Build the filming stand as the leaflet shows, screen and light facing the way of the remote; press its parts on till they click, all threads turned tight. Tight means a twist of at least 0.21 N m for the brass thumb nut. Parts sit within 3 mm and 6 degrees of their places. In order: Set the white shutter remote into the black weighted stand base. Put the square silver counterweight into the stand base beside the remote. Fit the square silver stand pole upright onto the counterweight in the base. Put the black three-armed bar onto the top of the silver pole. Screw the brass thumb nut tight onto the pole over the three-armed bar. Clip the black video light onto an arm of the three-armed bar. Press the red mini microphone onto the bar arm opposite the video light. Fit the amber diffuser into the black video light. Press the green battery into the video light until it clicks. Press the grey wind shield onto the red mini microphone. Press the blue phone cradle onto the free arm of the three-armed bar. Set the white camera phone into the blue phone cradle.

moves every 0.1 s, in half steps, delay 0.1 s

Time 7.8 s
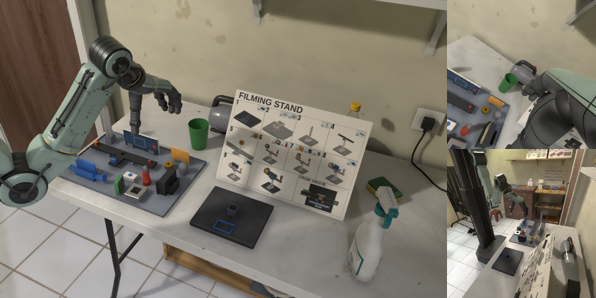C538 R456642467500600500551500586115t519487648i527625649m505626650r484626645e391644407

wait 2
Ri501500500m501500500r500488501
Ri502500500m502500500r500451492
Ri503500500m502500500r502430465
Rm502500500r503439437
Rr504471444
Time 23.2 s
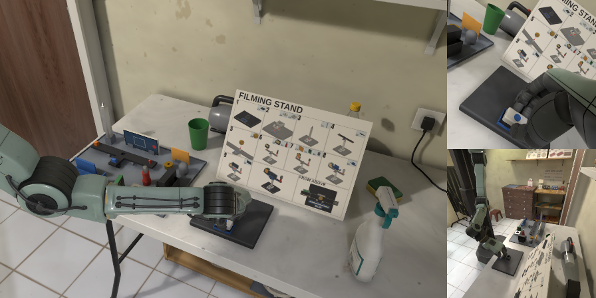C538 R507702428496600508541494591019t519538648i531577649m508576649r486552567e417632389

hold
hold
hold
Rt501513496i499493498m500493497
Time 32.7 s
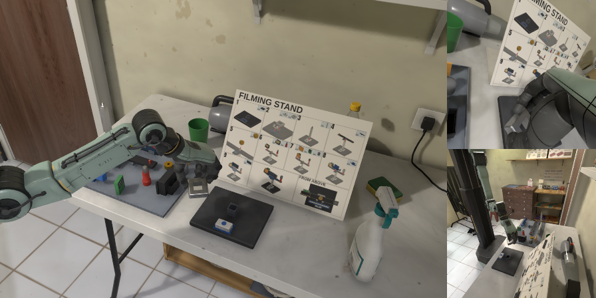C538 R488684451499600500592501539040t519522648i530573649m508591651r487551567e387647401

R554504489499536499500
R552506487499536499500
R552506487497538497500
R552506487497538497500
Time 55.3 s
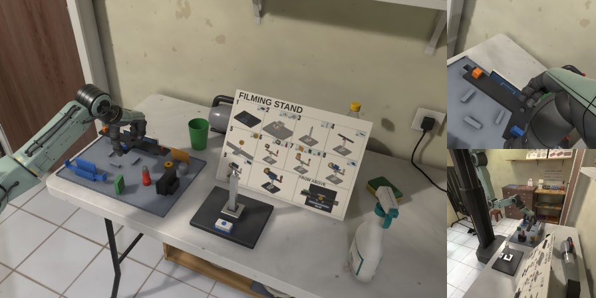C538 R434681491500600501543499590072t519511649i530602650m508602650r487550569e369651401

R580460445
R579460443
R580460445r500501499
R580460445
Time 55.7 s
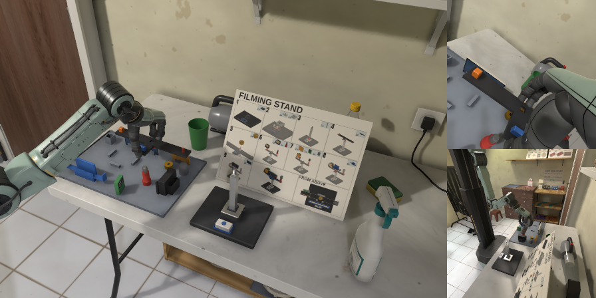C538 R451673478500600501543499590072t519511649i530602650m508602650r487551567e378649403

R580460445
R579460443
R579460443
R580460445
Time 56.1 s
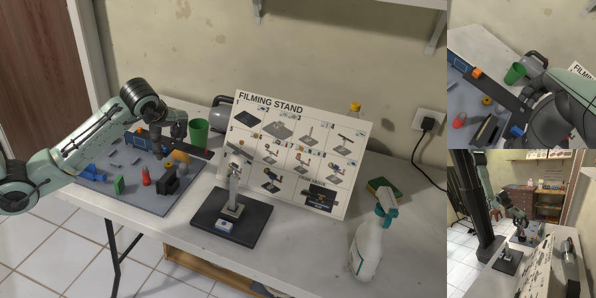C538 R469664465500600500543500590072t519511649i530602650m508602650r487551567e391645403

R580460445
R579460446
R579460446
R580460445
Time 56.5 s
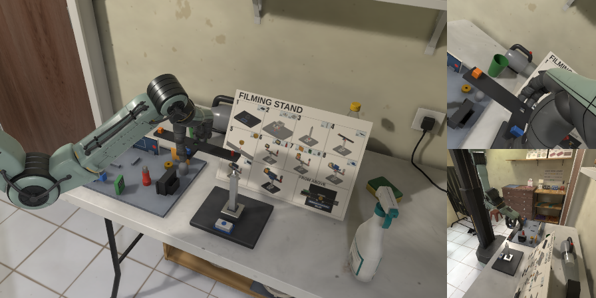C538 R487655453500600500543500590072t519511649i530602650m508602650r487551567e406638401

R579462443
R579468443
R571500449
R559532457
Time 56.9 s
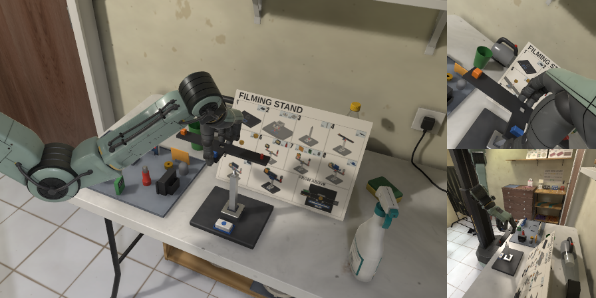C538 R504650440500600500543500590072t519511649i530602650m508602650r487551567e420629397

R535550476
R513552493
R500534500
hold
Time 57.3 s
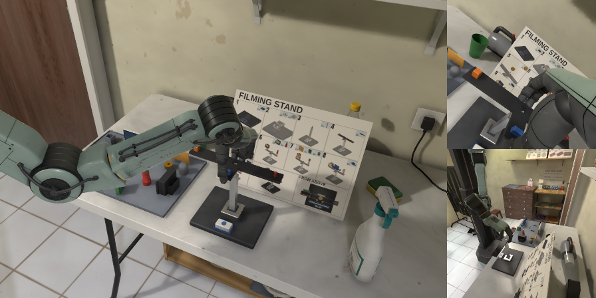C538 R509660437500600500543500590072t519511649i530602650m508602650r487551567e420628395

hold
R500510500
R500518500500500497500
R499522501
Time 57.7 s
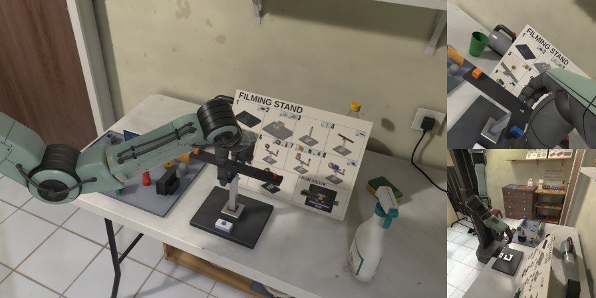C538 R509662437501600500543500590072t519511649i530602650m508602650r487551567e419629395

R499522501
R499522499t500527497
R500520500
R500512500500498500500
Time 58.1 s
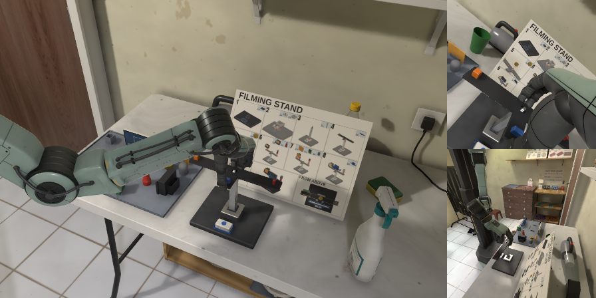C538 R509667437501600500543500590072t518511649i530602650m508602650r487551567e418630395

R500504500500494500500
hold
hold
hold
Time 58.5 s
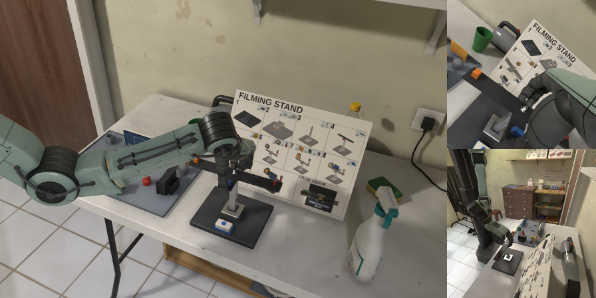C538 R510667437501600500540500591072t518511649i530602650m508602650r487551567e418630395

Rt501514499i500493500m500493499
R500502500t501500500i500499500m500499500
Rt500499500i500501500m500501500
hold
R500498500t499500500i500501500m500501500
R500494500i500501500m500501500
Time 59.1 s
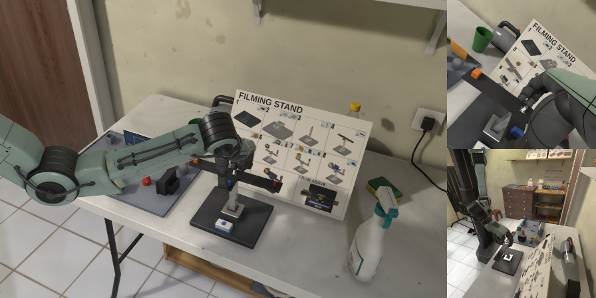C538 R510667437501600500540500591076t518508648i531604650m508604650r487551567e419630395

R500488500t500496500i500505500m500505500r500500501
R499482501t501495500m500505500r500498506
R499460501t501496500i500503500m500503500r500497508
R497438503t501499500r500497508
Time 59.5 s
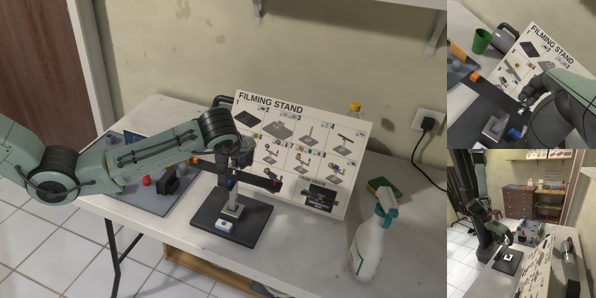C538 R509662437501600500541499591085t519504649i531608650m508608650r487549572e419629395

R483430517500498500500r500499507
R469436534499494501500
R458464545499482501500
R452492554500470500500r500500501
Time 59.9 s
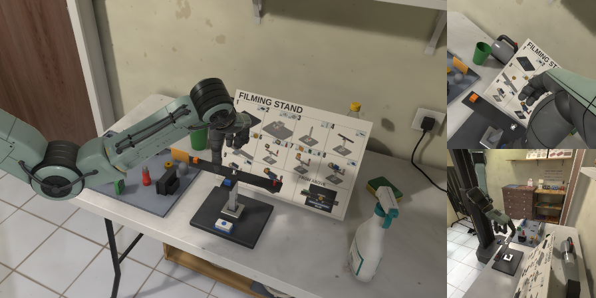C538 R503650443502600500534500594085t519504648i531608650m508608650r487548579e420628398

R444512562500468503500r500500501
R437518570500470503500
R434520572501470501500
R431520572501470501500
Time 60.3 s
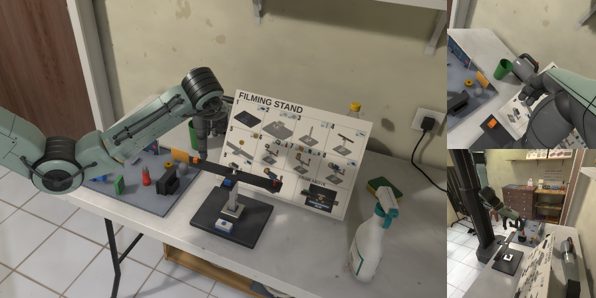C538 R490653459501600500511500599085t519504648i531608650m508608650r487548580e416630405

R431520572501470501500
R434518572500470500500
R437520570499468501500
R439524567500468503500
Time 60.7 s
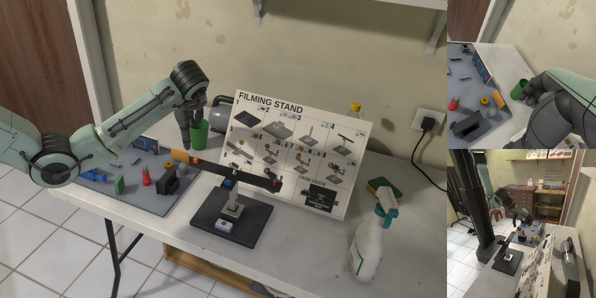C538 R475657475501600499487501599085t519504648i531608650m508608650r487548580e411632412

R448530558501468501500
R458538545501470501500
R463556540501482501500
R468576535
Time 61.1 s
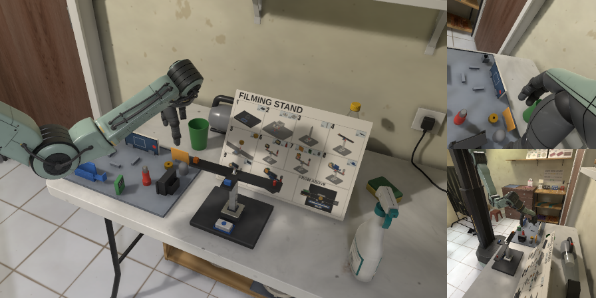C538 R465667486500600500467500594085t519504648i531608650m508608650r487548580e408632417

R477586523
R489586511
R496574501
R499556499
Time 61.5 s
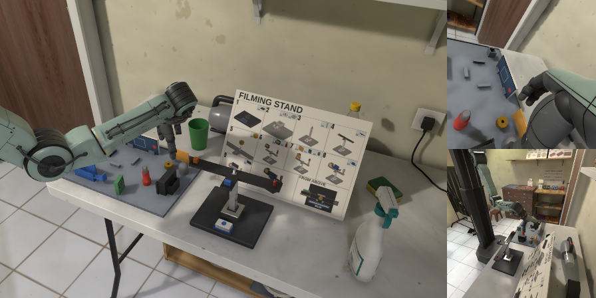C538 R461685489500600500466500594085t519504648i531608650m508608650r487548580e404635417

R500528500
hold
hold
hold
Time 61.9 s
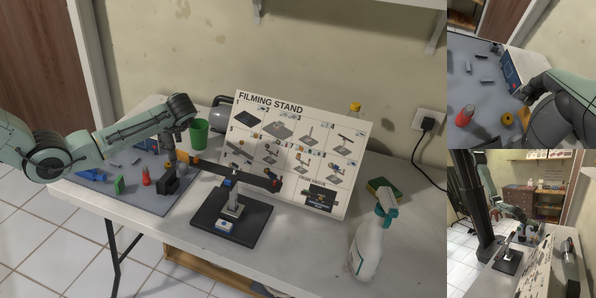C538 R461689489500600500467500594085t519504648i531608650m508608650r487548580e404635417

R500506503t500503500i500498500m500498500
R499510507t500506500i500494500m500495500
R496510510t500509500i500491500m500492500
R496510510t500511500i500490500m500490500
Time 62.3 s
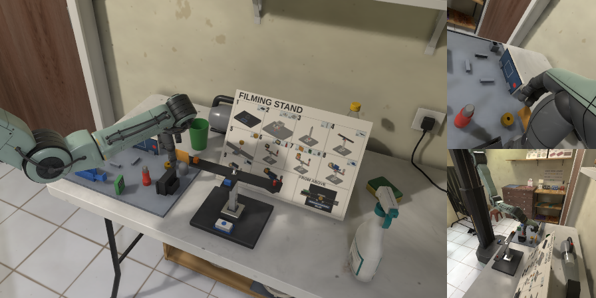C538 R461690491500600500467500594074t519509649i531602650m508604650r487548580e404635417

R497510508t500511500i500489500m500489500
R497510508t500511500i500489500m500488500
R496510507t500509500i500489500m500488500
R496512507t500508500i500495500m500495500
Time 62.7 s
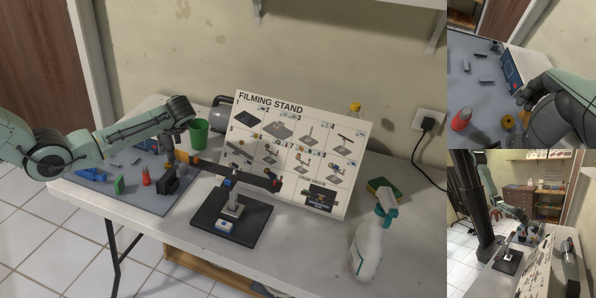C538 R460693493500600500467500594048t519522649i531589650m508589650r487548580e403634418

R496512507t500502500i500496500m500496500
R497512508t500502500m500498500
R499512507
R497512506t501509498i500495499m500495498r500500498
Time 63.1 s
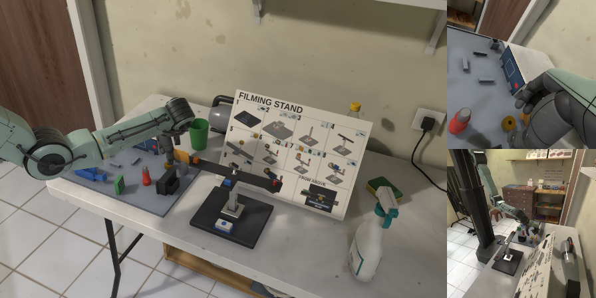C538 R460696494500600500467500594040t519526649i531585650m508585650r487548580e404634419

R496512504t500502500i500499500m500499500r500501500
R497514503t500505500i500498500m500498500r500500499
R499514504t500497501i500502501m500502501r500500501
R500514503
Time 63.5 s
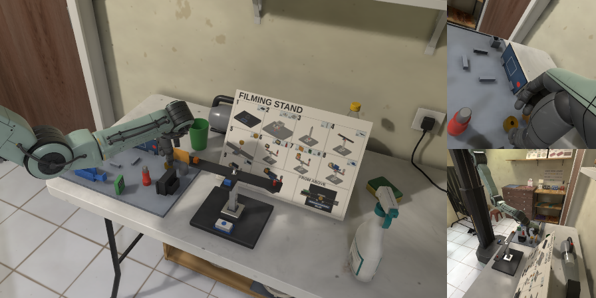C538 R459699495500600500467500594033t520530648i531583650m508583649r487549579e404634420

R499514501
R500514500
R500514500
R500514500
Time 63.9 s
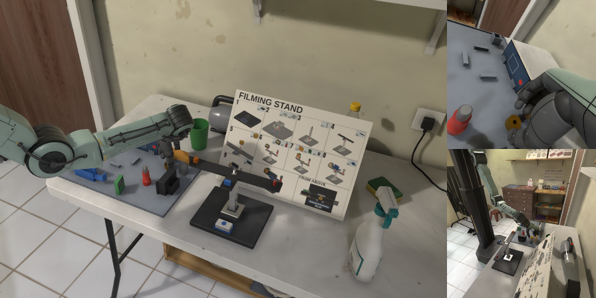C538 R459702495500600500467500594037t520528649i531584650m508584650r487548579e404633420

R500514500
R500514500
R500514500
R500512500
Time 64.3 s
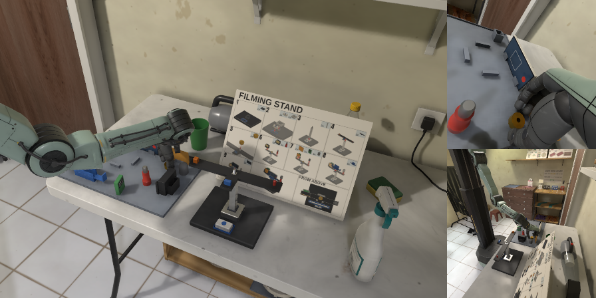C538 R459705496500600501467500594037t520528649i531584650m508584650r487548579e404633420

hold
Rr500500501
hold
R499510499
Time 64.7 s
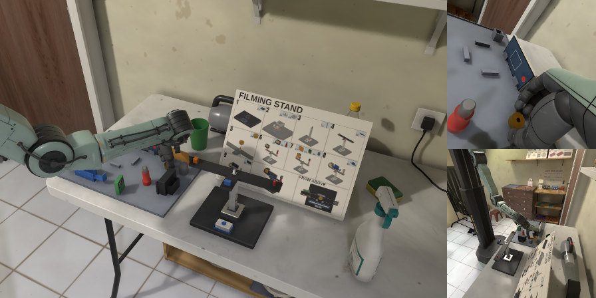C538 R459705496501600501467499594037t520528649i531584650m508584650r487548579e404633420

R499508499t500499500i500502500m500501500
R499502499t500495500i500505500m500505500
R499490499t500494500i500506500m500506500r500500502
R499470499
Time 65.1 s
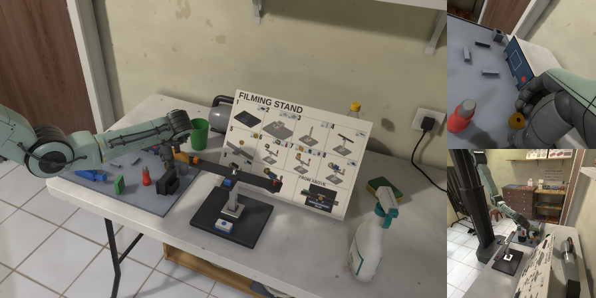C538 R459704496501600501467499594045t520524649i531589650m508588650r487548580e404634420

R500452497r500501500
R504442487r500500499
R508442477
R511456472
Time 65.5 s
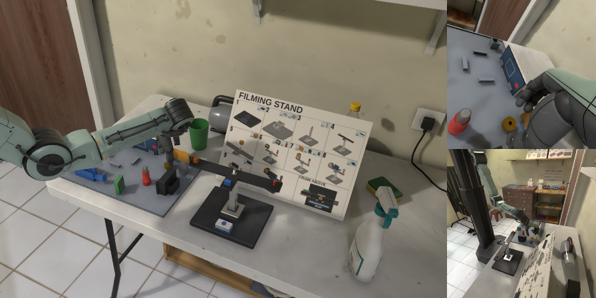C538 R460692493501600501467500594049t520522649i531591650m508590650r487548580e403635418

R511474472
R507488482
hold
hold
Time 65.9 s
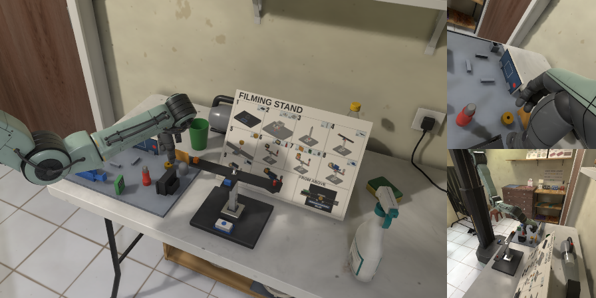C538 R461689489500600500467500594049t520522649i531591650m508590650r487548580e403635416

hold
R493522518t500504500i500495499m500497500
R486544534t500505500i500494500m500495500
R487558533t500505500i500495500
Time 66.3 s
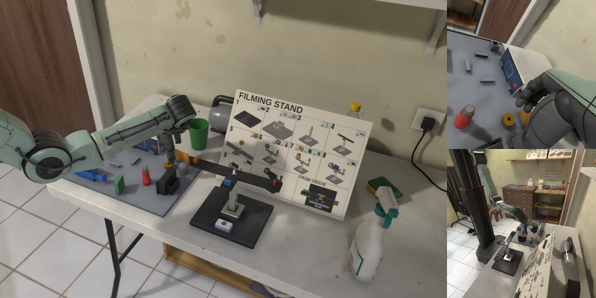C538 R460694492500600500467500594043t520525649i531587650m508588650r487548580e403635418

R493562524499500499500i500499500m500499500
R494556511t500510498i500495499m500496499r500500497
R499542501t500499500i500499500m499500500r500501500
R501520499t500505499i500497499m500497499r500500499
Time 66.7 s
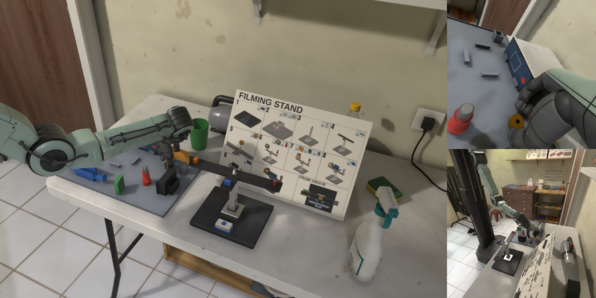C538 R459705496500600500466500594033t520532648i531582650m508584649r487548578e404633421

R499514496t500496501i500502500m500501500r500500502
hold
R499514499497500503500m500501501r500500502
hold
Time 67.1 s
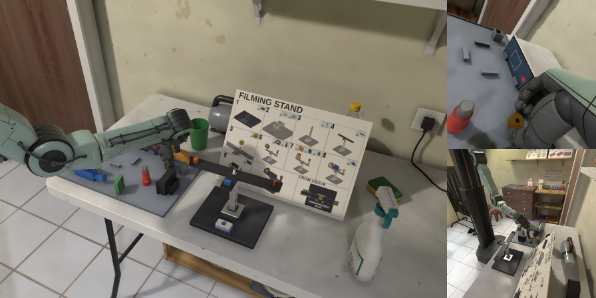C538 R459705496501600501466499594037t520528649i531584650m508585649r487548580e404633420

hold
R496504496t500498500i500502500m500501500
R497492497t500494500i500506500m500505500
R499472499t500493500i500507500m500506500
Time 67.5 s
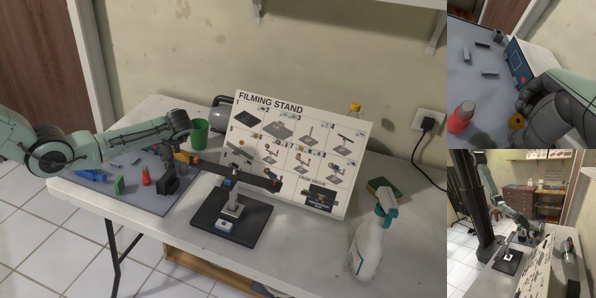C538 R459704496500600500467500594041t520526649i531586650m508586650r487548581e404634420

R500452497
R504442487r500500499
R508442477
R511458472
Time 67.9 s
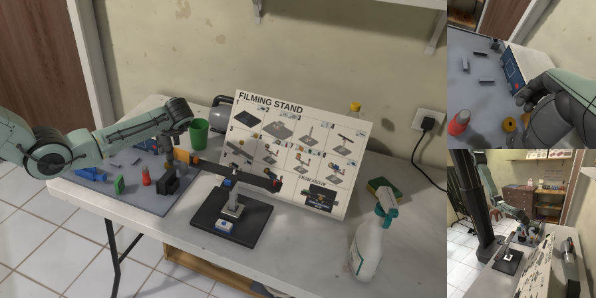C538 R459692493500600500467500594051t520521649i531592650m508591650r487548580e403635418

R511474472
R507488482
hold
hold
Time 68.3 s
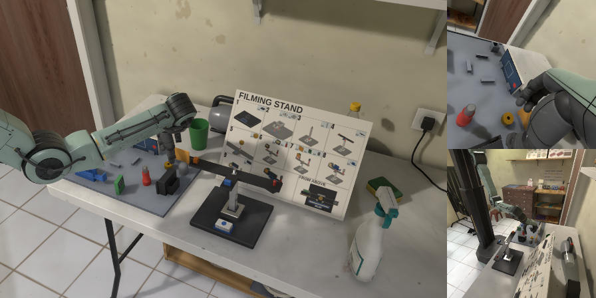C538 R461689489500600500467500594051t520521649i531592650m508591650r487548580e403635417

hold
R494522517t500504500i500497500m500496500
R487544533t500506500i500496500m500495500
R489558531i500496500m500495500
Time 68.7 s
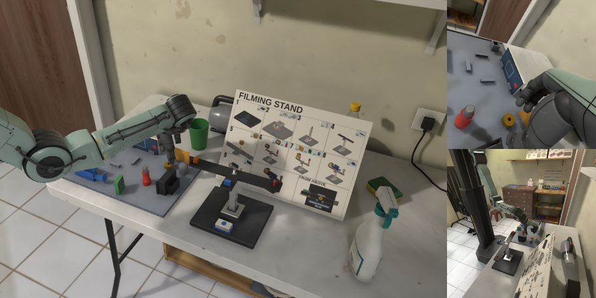C538 R460694493499600499466501594046t520524649i531589650m508588650r487548580e404634419

R493562521t500504500i500496500m500497500
R496554510i500499500
R499540501t500509498i500496499m500495498r500500498
R499520499t500501500i500499500m500499500r499500500
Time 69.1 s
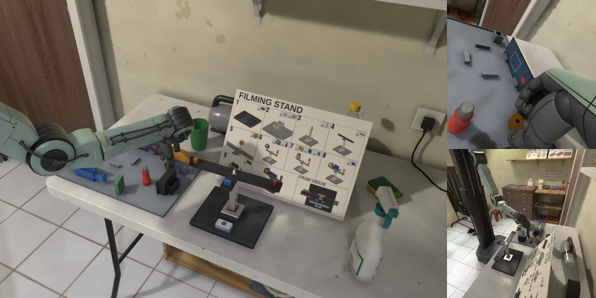C538 R459704496500600500466500594037t520529648i531586649m508584650r487549579e405633421

R497514497t500504499i500498500m500497499r500500499
Rt500496501i500500501m500502501r500500501
hold
Rr500500502
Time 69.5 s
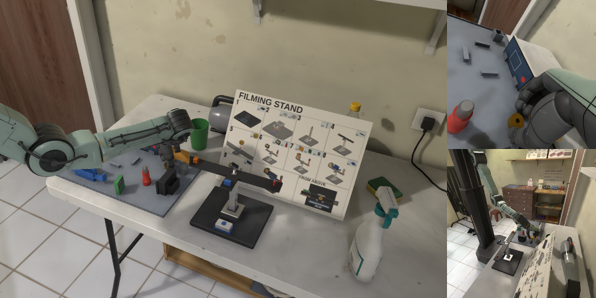C538 R459705496501600501466499594036t520529648i531585650m508584650r486548579e404633420

hold
R497508494t500496500i500503500m500503500
R496498496t500493500i500506500m500507500
R497484497i500506500
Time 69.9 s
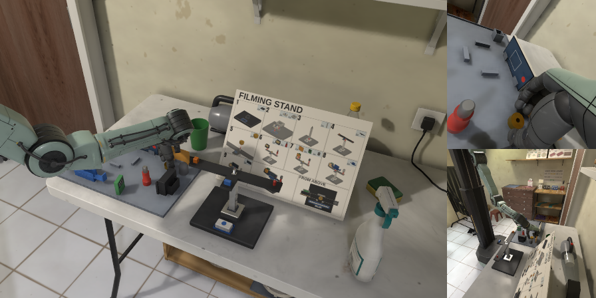C538 R459704496501600501467500594043t520525649i531587650m508587650r486548581e404634420

R500462500
R503448494r500500499
R504442484
R508448475
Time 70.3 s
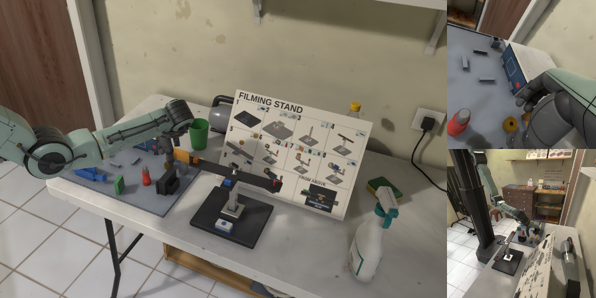C538 R459694494500600500467500594050t520521649i531591650m508591650r486548580e403634419

R511464469
R510480473
hold
hold
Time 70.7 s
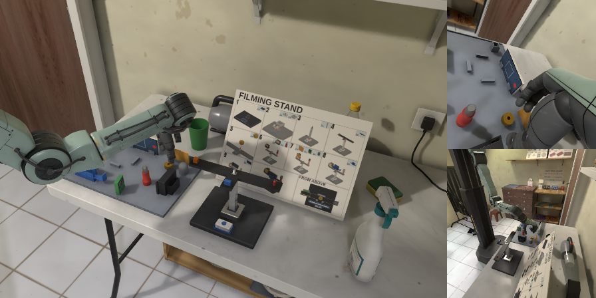C538 R461689489500600500467500594051t520521649i531591650m508591650r486548580e403635416

hold
R500500500
R499510507t500504500i500497500m500497500
R493530524t500505500i500495500m500495500
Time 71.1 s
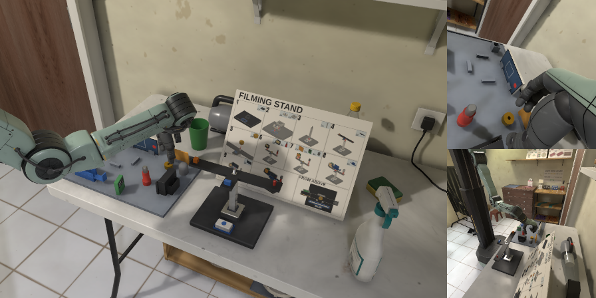C538 R461690489500600499467500594050t520522649i531591650m508591650r486548580e403635417

R489548534t500505500i500495500m500495500
R490560530501500499500t500501500i500499500m500499500
R492560517t500509499i500496499m500496499r500500498
R497550506t500501500i500498500m500498500r501500500
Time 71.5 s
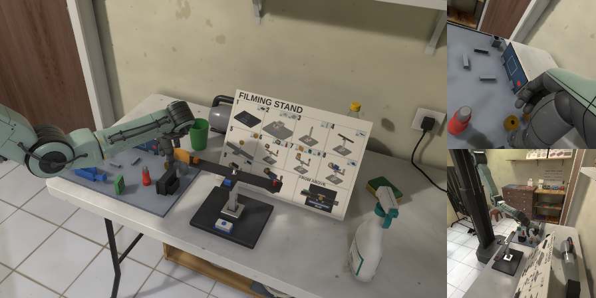C538 R459702496500600499466501594040t520527649i531586650m508587650r486548579e404633420

R500532500t500506499i500496499m500497499r500500499
R501514499t500497501i500501501m500500501r500500501
Ri500501500
Rr500500501
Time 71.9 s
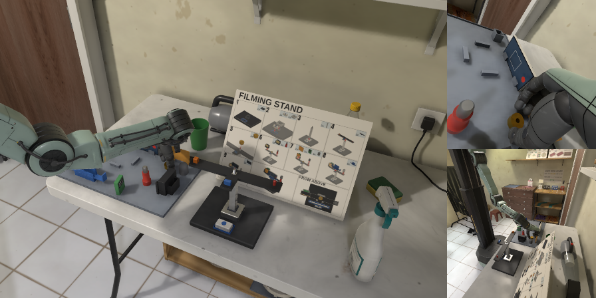C538 R459705496501600501466499594037t520529649i531584650m508585650r487548579e404633420

Rt500499500r500500501
hold
R497508497t500498499i500502500m500502499
R497498497t500494500i500505501m500506500
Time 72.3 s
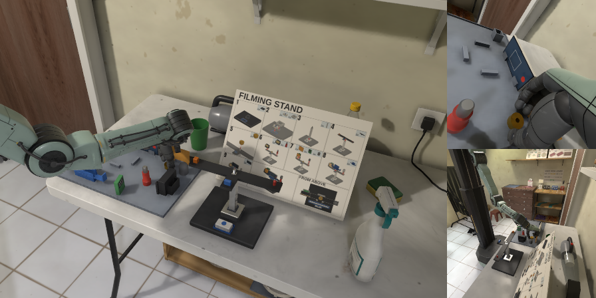C538 R459705496501600502466499594038t520527649i531585650m508585650r487548580e404633420

R497484497i500505500
R499462499
R501446493m500501500
R506442483
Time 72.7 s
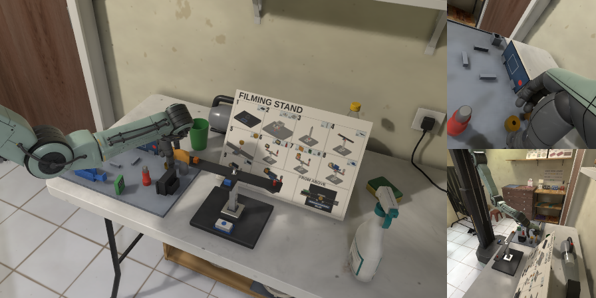C538 R459697495501600500467500594049t519522649i531590650m508590650r487548580e403634419

R510450476
R511464472
R510480473
R506492486
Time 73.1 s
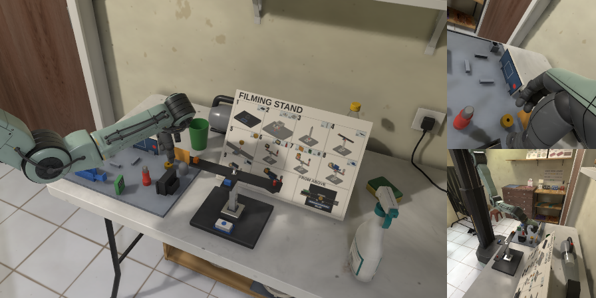C538 R461689489501600500467500594049t519522649i531590650m508590650r487548580e403635416

hold
R499500501
hold
R497510508t500504500i500498500m500496500
